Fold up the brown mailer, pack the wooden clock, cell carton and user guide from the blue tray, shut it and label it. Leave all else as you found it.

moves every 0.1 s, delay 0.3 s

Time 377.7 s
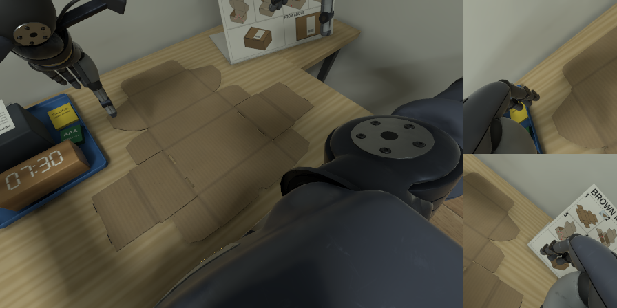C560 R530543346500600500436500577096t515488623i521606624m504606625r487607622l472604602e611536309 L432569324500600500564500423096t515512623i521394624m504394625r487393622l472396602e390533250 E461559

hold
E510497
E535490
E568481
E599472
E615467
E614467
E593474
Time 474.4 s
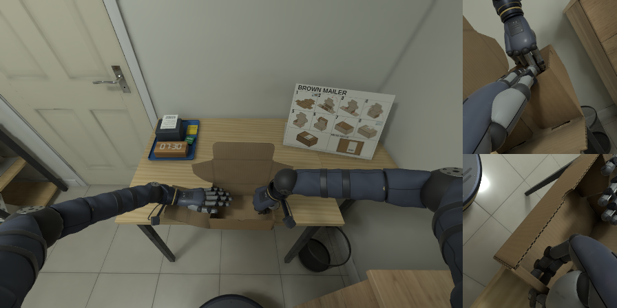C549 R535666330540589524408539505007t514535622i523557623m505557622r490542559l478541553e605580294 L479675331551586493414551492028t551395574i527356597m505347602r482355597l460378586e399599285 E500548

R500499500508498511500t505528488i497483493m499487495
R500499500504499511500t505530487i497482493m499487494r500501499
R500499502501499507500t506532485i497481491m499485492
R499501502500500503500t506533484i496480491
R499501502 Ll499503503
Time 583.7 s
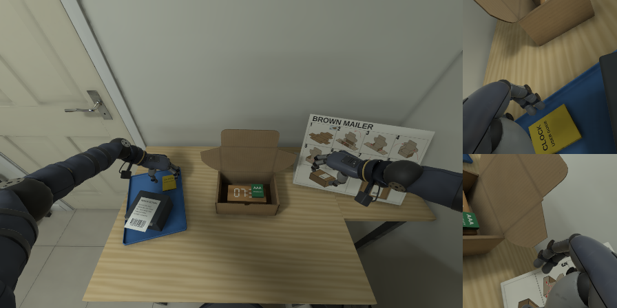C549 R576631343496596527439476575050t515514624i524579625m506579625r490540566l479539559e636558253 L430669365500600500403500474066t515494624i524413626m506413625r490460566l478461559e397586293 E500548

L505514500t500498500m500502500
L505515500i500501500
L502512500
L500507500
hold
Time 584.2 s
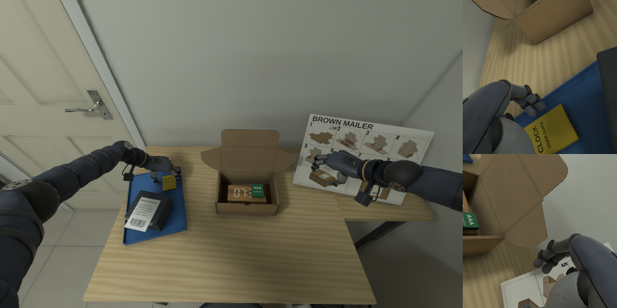C549 R576631343496596527439476575050t515514624i524579625m506579625r490540566l479539559e635558253 L432673365500600500403500474061t515490624i524414626m506415625r490460566l478461559e400589294 E500548

Lm500499500
hold
Lt500496500i500502499m500503500
Lt500495500i500504499m500505500
Lt500495500i500505500
Lt500495500i500506500m500505500
Lt500495500m500505500
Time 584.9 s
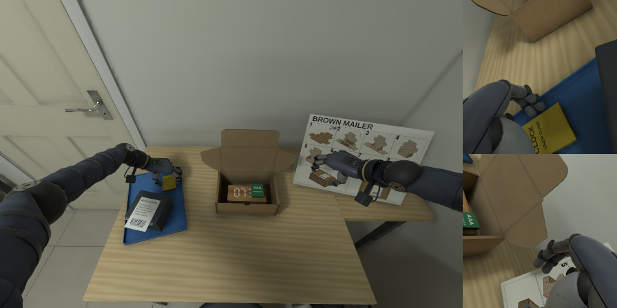C549 R576631343496596527439476575050t515514624i524579625m506579625r490540566l479539559e635558253 L432675366500600500403500474058t515489624i523417625m506417625r490460566l478461559e401590294 E500548

Lt500501500i501500500
Lt500496500i500501500m500501500
Lt501492500i500503500m500502500r500499498l501500499
Lr500500497l501500497
Lt501491500i500504500
Lt500492499m500504499r500500497
Ll500499498
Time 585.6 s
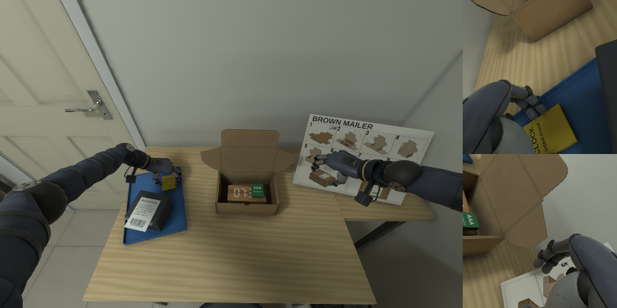C549 R576631343496596527439476575050t515514624i524579625m506579625r490540566l479539559e635558253 L432674366500600500403500474052t515487625i524421625m506421625r490460564l479461558e401590294 E500548

Lr500499498
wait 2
L500501499
hold
L499499500
L498487499
L497473499
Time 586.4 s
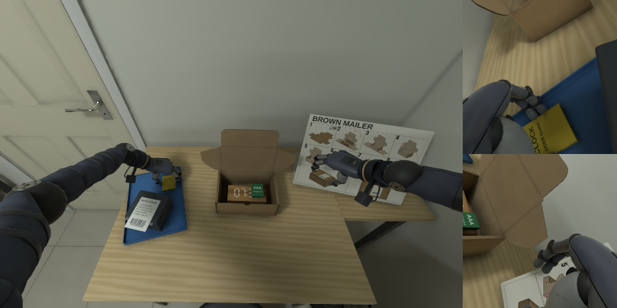C549 R576631343496596527439476575050t515514624i524579625m506579625r490540566l479539559e635558253 L432674365500600500403500474051t515487624i524421625m507421625r490459561l479460555e401589294 E500548

L495458499t501494500i499504500m500504500r500499499l500500499e474474494
L494450497500499500500t500494500i499505500m500504500r500499498e471469492
L499456494500494500500t500498501i500505500m500503501r500501506l500501505e472472488
L503477495499494500500t500498501i500504500m500503501
L502494498t500497500i501504500m500504500
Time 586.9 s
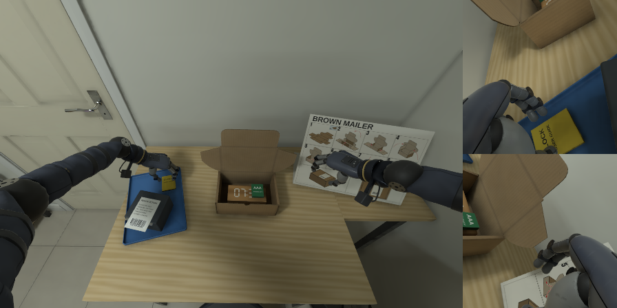C549 R576631343496596527439476575050t515514624i524579625m506579625r490540566l479539559e636558253 L430661365500600500403500474038t515478624i523426625m506426624r490459560l479460554e391579291 E500548

Lt500496500i500504500m500505500
L500500501500500500500t500495500i500505500m500505500
L500500500i500505500m500504500
Lt500496500i500505500m500505500
Lt500496500i500505500m500505500
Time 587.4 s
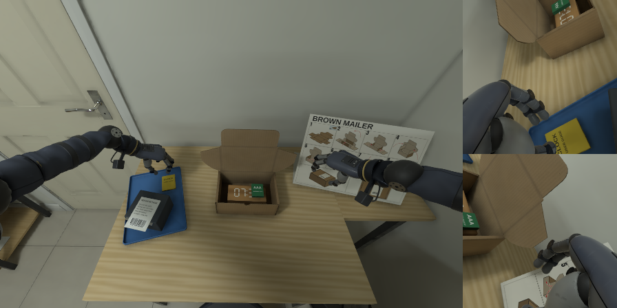C549 R576631343496596527439476575050t515514624i524579625m506579625r490540566l479539559e635557253 L430652363500600499405499469026t515474624i524433625m506432625r490460566l478461560e387575289 E500548

Lt499496500i500505500m500505500
Lt499495500i500505500m500505500
Lt500495500i500505500m500505500
Lt500495500i500505500m500505500
Lt500495500i500505500m500505500
